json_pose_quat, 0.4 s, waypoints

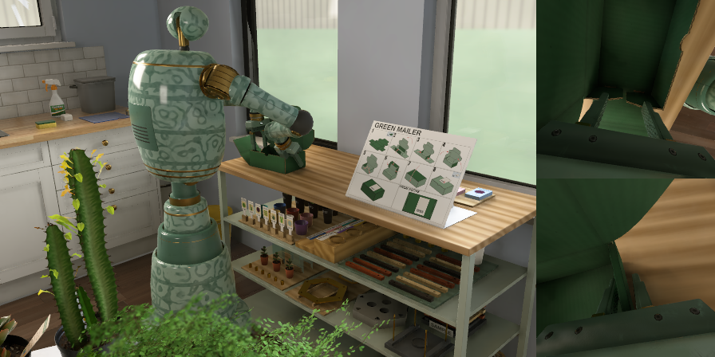R 497 -135 29, 58 0 -81, 7 -100 5, 24. L 451 71 82, 1 -6 -100, -100 -7 0, 58. Base. Camera -992 -1754 677, 60 74 -31, 77 -64 -4
{"right": {"position": [0.497, -0.135, 0.029], "rotation": [0.015, 0.952, 0.041, 0.304], "gripper": 0.024}, "left": {"position": [0.451, 0.071, 0.082], "rotation": [0.020, 0.730, -0.682, 0.022], "gripper": 0.058}, "base": [0.000, 0.000, 0.000]}

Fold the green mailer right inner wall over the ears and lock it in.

{"right": {"position": [0.502, -0.136, 0.017], "rotation": [0.043, 0.950, 0.030, 0.307]}, "left": {"position": [0.451, 0.071, 0.074], "rotation": [0.022, 0.730, -0.683, 0.019], "gripper": 0.059}, "base": [0.000, 0.001, 0.000]}
